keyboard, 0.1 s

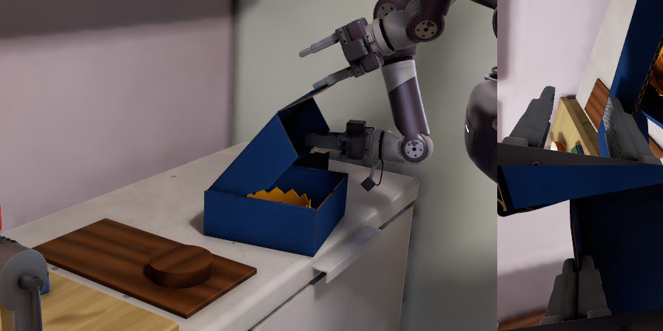R 152 388 1424, -94 4 35, -35 2 -94, 6. L 132 211 1286, -81 48 34, 45 88 -17, 54. Base. Camera 555, 1 30 95, 100 -4 0

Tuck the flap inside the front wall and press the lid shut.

R> x6 L> d1 f11 k1 l2
